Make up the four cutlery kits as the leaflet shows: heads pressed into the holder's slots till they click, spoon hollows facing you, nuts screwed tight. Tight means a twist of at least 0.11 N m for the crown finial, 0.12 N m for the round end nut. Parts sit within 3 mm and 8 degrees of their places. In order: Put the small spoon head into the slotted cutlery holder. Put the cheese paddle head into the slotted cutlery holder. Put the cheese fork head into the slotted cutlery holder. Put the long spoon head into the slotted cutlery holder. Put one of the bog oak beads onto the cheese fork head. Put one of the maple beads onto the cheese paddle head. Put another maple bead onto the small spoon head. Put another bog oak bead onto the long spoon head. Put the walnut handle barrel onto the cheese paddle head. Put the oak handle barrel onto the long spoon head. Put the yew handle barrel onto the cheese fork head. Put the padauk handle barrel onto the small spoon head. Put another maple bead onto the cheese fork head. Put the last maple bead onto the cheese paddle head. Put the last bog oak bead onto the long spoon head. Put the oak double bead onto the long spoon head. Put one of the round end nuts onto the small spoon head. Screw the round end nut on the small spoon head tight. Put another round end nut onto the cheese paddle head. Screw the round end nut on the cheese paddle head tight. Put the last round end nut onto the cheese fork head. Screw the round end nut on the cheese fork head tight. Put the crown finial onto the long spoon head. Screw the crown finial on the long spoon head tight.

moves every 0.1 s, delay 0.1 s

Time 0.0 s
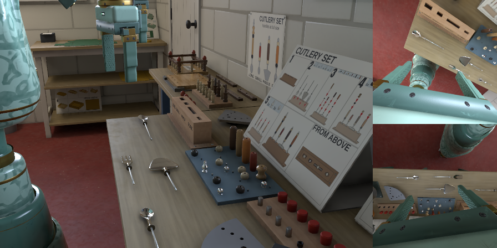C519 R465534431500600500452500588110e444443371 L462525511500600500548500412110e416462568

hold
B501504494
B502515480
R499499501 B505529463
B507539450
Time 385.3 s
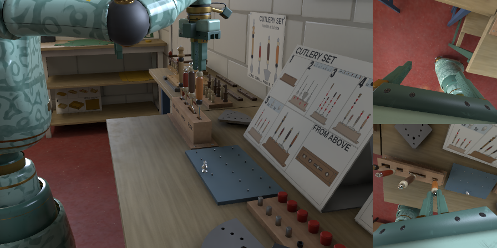C519 R506544500501600501559500419011e468507440 L434551606500600500523500403110e374504647

R499501500501550500500
R499501499501551500500
R500501499500550501500
R500501499500550501500
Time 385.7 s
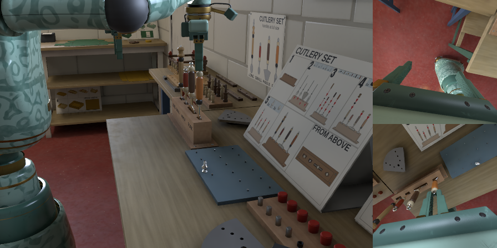C519 R506544500501600501485501401011e468501438 L434551606500600500523500403110e374504647

R500501500500551501500
R499501500501550501500
R499501500501550500500
R500501499500550500500
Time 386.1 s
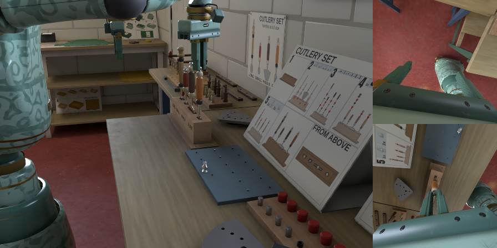C519 R506544500501600501420501440011e468495438 L434551606500600500523500403110e374504647

R500501499500550501500
R499500500500551501500
R499500500500551501500
R499501500500550501500
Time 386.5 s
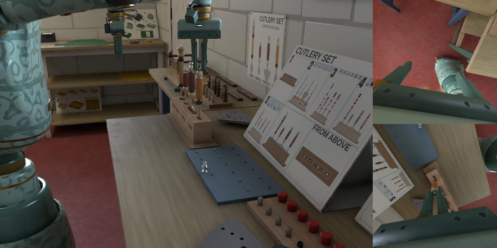C519 R507544500501600501401501513011e467490438 L434551606500600500523500403110e374504647

R499501500500550501500
R499500500501550501500
R499500500501550501500
R499501500500550501500
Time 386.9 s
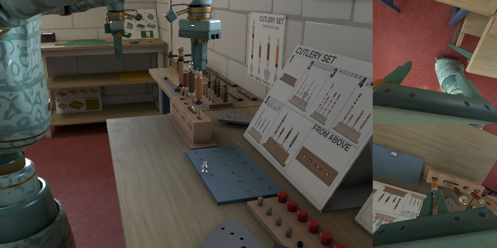C519 R507544500501600501438500579011e466484438 L434551606500600500523500403110e374504647

R499501500500551501500
R499500501501550501500
R499501501501550501500
R499501501500551501500
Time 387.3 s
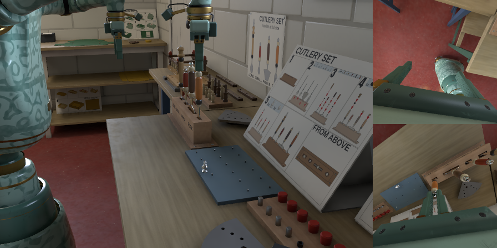C519 R507544500501600501511499599011e465478440 L434551606500600500523500403110e374504647

R499500500500550501500
R499500500500547500500
R499500500500529500500
hold
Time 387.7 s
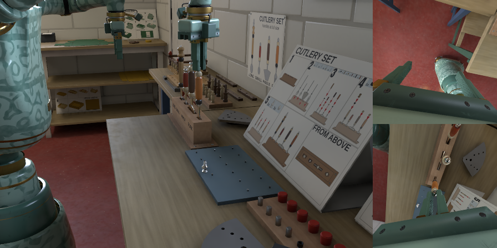C519 R506544500501600501577499564011e463473443 L434551606500600500523500403110e374504647

R500500501500501500500
hold
hold
R499500500500497500512
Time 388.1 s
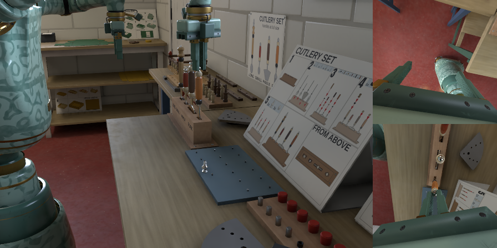C519 R507544500501600500582499558011e463472443 L434551606500600500523500403110e374504647

R499500500500491500500e503508496
R499500500500473500500
R500500499500456500500
R500500499500448499500
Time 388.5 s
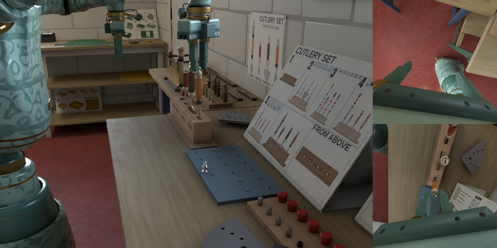C519 R506544500501600500568499573023e464475442 L434551606500600500523500403110e374504647

R501499499500447499500
R500499500500446500500
R499500500500446500500
R500500499500447499500
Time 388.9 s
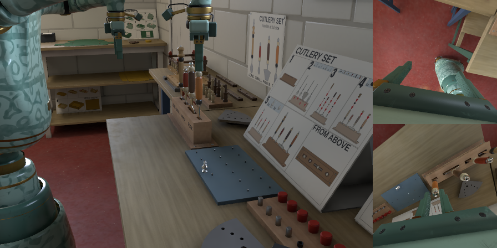C519 R506544500501600501494499600023e466482439 L434551606500600500523500403110e374504647

R500500500500447499500
R499500500500446499500
R499500500500446499500
R500500499499447499500
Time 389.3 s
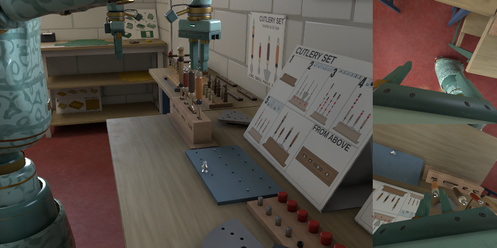C519 R506545500501600501423500563023e467489437 L434551606500600500523500403110e374504647

R500500500499447499500
R500500500500446500500
R500499500500447500500
R499499500499447499500
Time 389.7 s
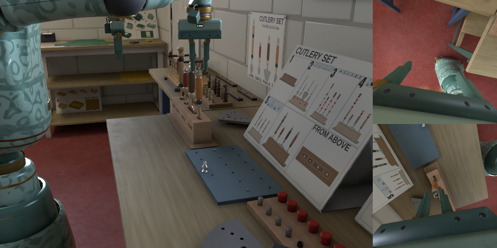C519 R507545500501600501401501486023e468495437 L434551606500600500523500403110e374504647

R499500500499447499500
R499500500500446499500
R500500499500446499500
R500500499500447499500e501507501
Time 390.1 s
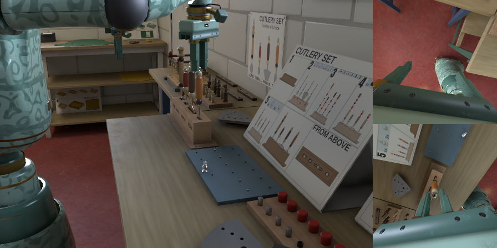C519 R506545500501600501443501418023e468502438 L434551606500600500523500403110e374504647

R500500500500447500500
R499499500499446500500
R499499500499446499500
R500500500500447499500
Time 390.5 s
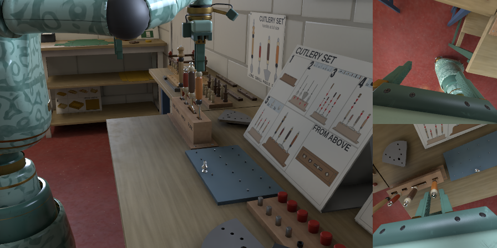C519 R506545500500600501521500402023e468506439 L434551606500600500523500403110e374504647

R500500500500447499500
R500500500500447499500
R499500500499447500500
R499500500499447500500
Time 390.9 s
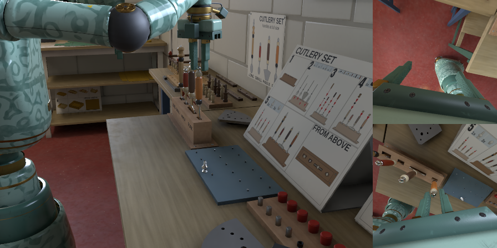C519 R506545500501600501591499458023e468513442 L434551606500600500523500403110e374504647

R500499500500451499500
R500500500500470500500
R500500500499489500500
hold
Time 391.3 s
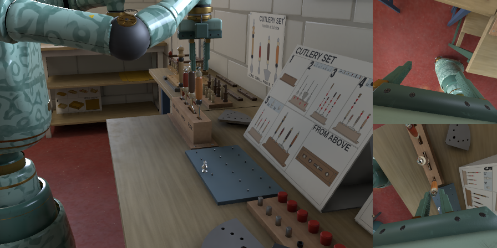C519 R506545500501600501599499514023e467517444 L434551606500600500523500403110e374504647

hold
R499499499500505500477
R499499499501522500500
R499500499501541500500
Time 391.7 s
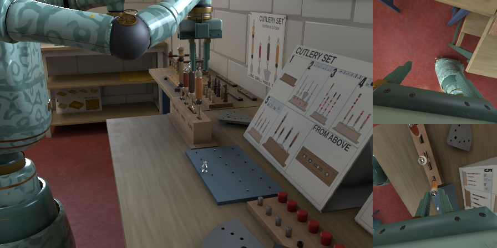C519 R506545500501600500599499513014e468516444 L434551606500600500523500403110e374504647

R499500500500549501500
R500500500500550501500
R500501500501550500500
R499501500501551500500
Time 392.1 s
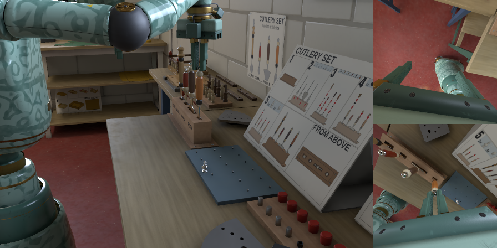C519 R506545500501600500585500447011e468510441 L434551606500600500523500403110e374504647

R499501500501550501500
R500501500501550501500
R500501500500550501500
R500501499500550500500
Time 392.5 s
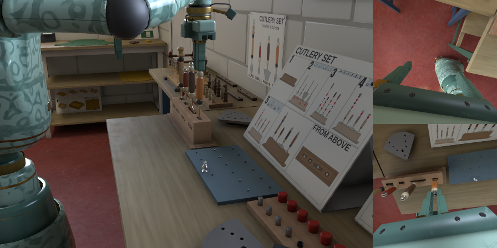C519 R506545500501600501523501403011e468504439 L434551606500600500523500403110e374504647

R500501499501550500500
R499501499501550501500
R499501499500551501500
R500500500500550501500
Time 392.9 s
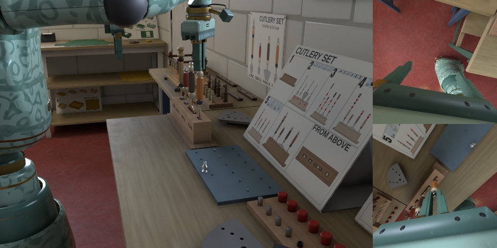C519 R506545500501600501448501415011e468498438 L434551606500600500523500403110e374504647

R500501500500550501500
R499501500500550500500
R499501499500550500500
R499500499501550501500
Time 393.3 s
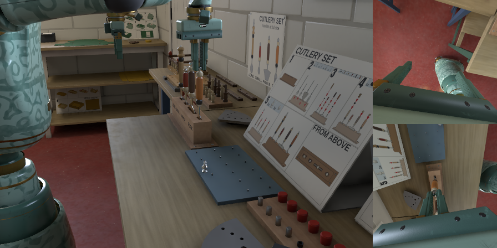C519 R507545500501600501403501476011e467492438 L434551606500600500523500403110e374504647

R499501500501551501500
R499501500500550501500
R499500500500550501500
R499500500500550501500
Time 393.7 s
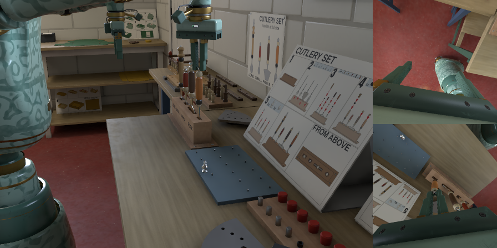C519 R507545500502600501414501551011e467487438 L434551606500600500523500403110e374504647

R499501500501550501500
R499501500501550501500
R499500501500550501500
R499500501500550501500
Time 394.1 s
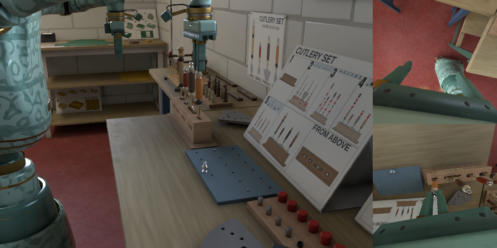C519 R507545500501600501474500596011e465481439 L434551606500600500523500403110e374504647

R499500501501550501500
R499501500501550501500
R499500500500550500500
R499500500500547500500
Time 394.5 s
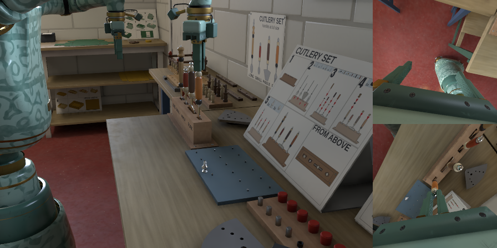C519 R507545500501600501548499588011e464476441 L434551606500600500523500403110e374504647

R499500501500529500500
hold
R500500500
hold
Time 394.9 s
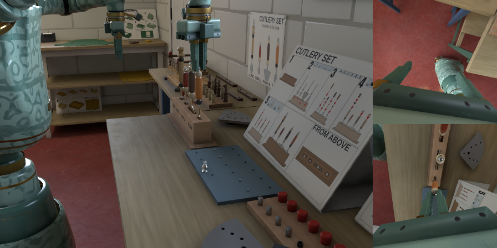C519 R506545500501600500582499557011e463472443 L434551606500600500523500403110e374504647

R500500500500500500512
R500500500500497500500
R500500500500491500500e502507496
R499499500500473500500
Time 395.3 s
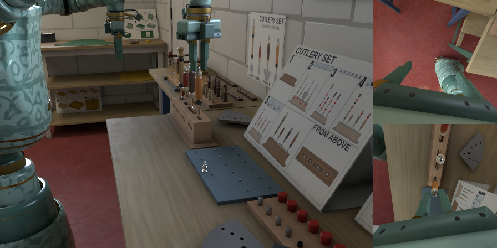C519 R507545500501600500581499559023e463472443 L434551606500600500523500403110e374504647

R499499499500455500500
R500500499500448499500
R500500499500447499500
R500500500500447500500
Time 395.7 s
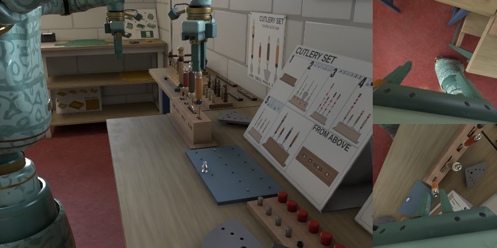C519 R506545500501600501535499594023e465478440 L434551606500600500523500403110e374504647

R500500500500447500500
R500500500500446499500
R499499500500446499500
R499499499499447499500
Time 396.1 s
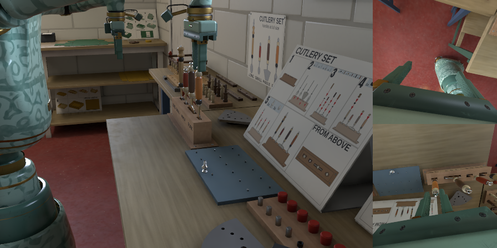C519 R507545500501600501455499589023e466486438 L434551606500600500523500403110e374504647

R499500499499446499500
R500500500500447500500
R500500500500447500500
R500500500500446499500
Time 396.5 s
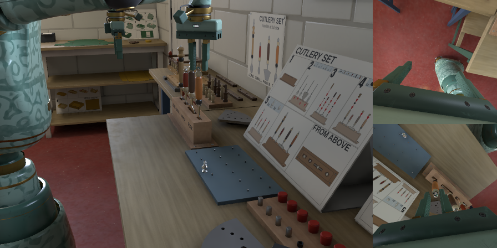C519 R506545500501600501404500528023e467492437 L434551606500600500523500403110e374504647

R499500500500446499500
R499499500499447499500
R500499500499447499500
R500500500500447499500
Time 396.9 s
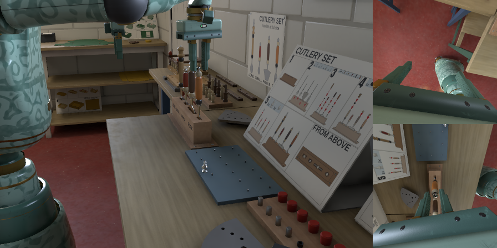C519 R506544500501600501420501440023e468500438 L434551606500600500523500403110e374504647

R500500499500447499500
R500500499499447499500e500508501
R499500500499446500500
R499499501500446500500
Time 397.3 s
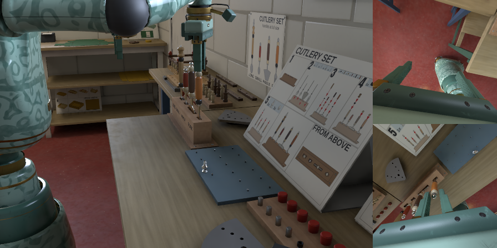C519 R507545500501600501480501402023e468504438 L434551606500600500523500403110e374504647

R499499500500446500500
R500500499500447499500
R500500500500447499500
R500499500499447499500
